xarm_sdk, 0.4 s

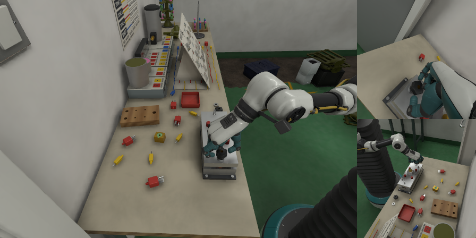R 479 -299 87, 0 1 -100, 100 -7 0, 25, tips 17 19 106, 16 75 107, 7 44 73, -10 41 63, -22 39 58. Base. Camera 696 -2 550, -22 -71 -67, -94 33 -4
arm.set_servo_cartesian([479.0, -299.2, 87.3, 179.9, -0.6, 86.1])
arm.set_gripper_position(224)
arm.move_thumb(16.6, 19.0, 106.2)
arm.move_index(16.4, 74.8, 107.3)
arm.move_middle(6.6, 43.8, 73.3)
arm.move_ring(-10.3, 40.7, 62.8)
arm.move_little(-21.7, 39.4, 58.2)
base.move(0.0, 0.0, 0.0)

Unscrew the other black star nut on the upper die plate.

arm.set_servo_cartesian([476.9, -299.0, 85.9, 180.2, -0.2, 31.5])
arm.set_gripper_position(166)
arm.move_thumb(16.6, 23.0, 106.2)
arm.move_index(16.4, 69.8, 107.3)
arm.move_middle(6.6, 43.8, 74.2)
arm.move_ring(-10.3, 40.3, 65.3)
arm.move_little(-21.4, 39.3, 59.5)
